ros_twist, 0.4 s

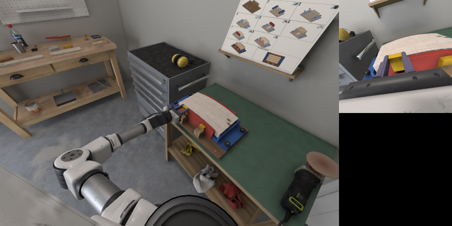R 818 164 124, 86 -50 -9, -50 -87 0, 33. Base. Head 22 45. Camera 246 30 661, 66 27 -71, 37 -93 0

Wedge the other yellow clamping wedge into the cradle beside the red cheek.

twist: {linear: {x: 0.004, y: -0.001, z: -0.025}, angular: {x: 0.00, y: 0.00, z: 0.00}}
gripper: {position: 0.000}
cmd_vel: {linear: {x: 0.000, y: 0.000}, angular: {z: 0.000}}
head: {pan: 0.00, tilt: 0.00}
